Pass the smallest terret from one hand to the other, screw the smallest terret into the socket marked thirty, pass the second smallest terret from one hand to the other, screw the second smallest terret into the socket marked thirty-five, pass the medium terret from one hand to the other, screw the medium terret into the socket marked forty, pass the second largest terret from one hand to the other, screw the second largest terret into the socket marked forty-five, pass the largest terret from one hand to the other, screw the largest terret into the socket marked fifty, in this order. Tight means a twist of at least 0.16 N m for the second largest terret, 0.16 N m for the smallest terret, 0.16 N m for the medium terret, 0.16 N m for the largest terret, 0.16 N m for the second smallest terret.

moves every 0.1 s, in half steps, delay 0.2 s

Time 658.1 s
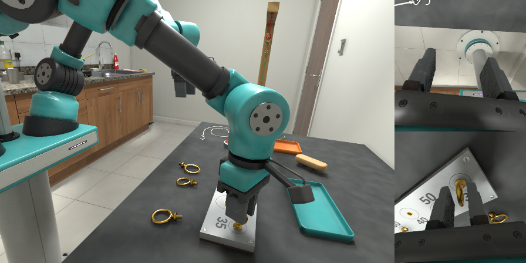C519 R526570333500600500434500425022 L493536445506600497461500408065

hold
R500490500 L502504486
R498480499 L504510468
R494466500500494500500 L507518444
R484454499503486499540 L512524422499500497500
R461452498505466497500 L515528406
R440454498508446496500 L515530400499500497500
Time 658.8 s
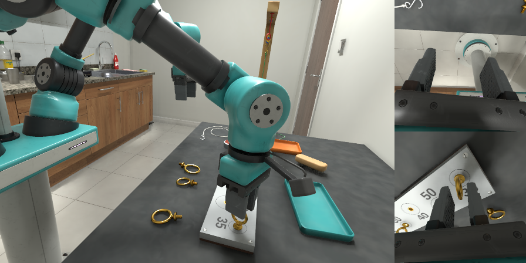C519 R526565333500600500435500424022 L494538438506600497461500408065

R420456495508430494500 L516532396499500497500
R405462495509418492500 L516532398497500497500
R399462495512414489500 L514532395497500495500
R401464496511414487500 L516530398
R401464494509414486500 L516530396499500497500
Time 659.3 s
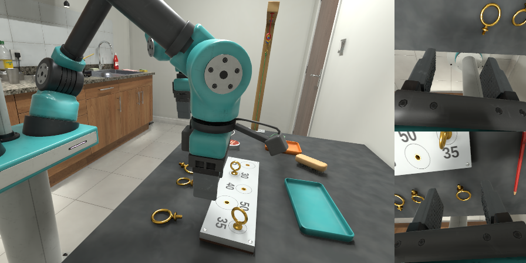C519 R508553332503600507485508401061 L499547411509600496461500408065

R403464496509414484500 L515532400497500497500
R403464494508416482500 L513534406
R405464495507418479500 L513536414499500497500
R411466497506424481500 L512542437499500497500
R417468497506428481500 L507548458
